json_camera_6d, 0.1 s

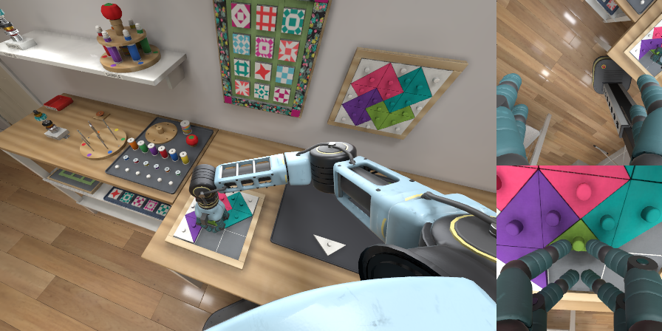R -115 194 661, -2 69 72, 98 16 -13, 13, tips 19 -15 131, 19 14 131, -19 9 131, -19 -8 131. L -515 -57 211, 0 61 79, 93 -28 22, 112, tips 19 66 131, 19 -66 131, -19 -66 131, -19 66 131. Base. Head -21 52. Camera 685, 0 -61 -79
{"right": {"position": [-0.115, 0.194, 0.661], "rotation": [0.211, -0.701, 0.681, 0.977, 0.165, -0.133], "gripper": 0.013, "thumb": [0.019, -0.015, 0.131], "index": [0.019, 0.014, 0.131], "middle": [-0.019, 0.009, 0.131], "ring": [-0.019, -0.008, 0.131]}, "left": {"position": [-0.515, -0.057, 0.211], "rotation": [-0.360, -0.736, 0.574, 0.933, -0.283, 0.221], "gripper": 0.112, "thumb": [0.019, 0.066, 0.131], "index": [0.019, -0.066, 0.131], "middle": [-0.019, -0.066, 0.131], "ring": [-0.019, 0.066, 0.131]}, "base": [0.000, 0.000, 0.000], "head": [-0.368, 0.908]}

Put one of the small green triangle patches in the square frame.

{"right": {"position": [-0.115, 0.192, 0.660], "rotation": [0.211, -0.701, 0.681, 0.977, 0.165, -0.133], "gripper": 0.024, "thumb": [0.019, -0.019, 0.131], "index": [0.019, 0.019, 0.131], "middle": [-0.019, 0.018, 0.131], "ring": [-0.019, -0.019, 0.131]}, "left": {"position": [-0.515, -0.057, 0.211], "rotation": [-0.360, -0.737, 0.573, 0.933, -0.283, 0.222], "gripper": 0.112, "thumb": [0.019, 0.066, 0.131], "index": [0.019, -0.066, 0.131], "middle": [-0.019, -0.066, 0.131], "ring": [-0.019, 0.066, 0.131]}, "base": [0.000, 0.000, 0.000], "head": [-0.368, 0.908]}
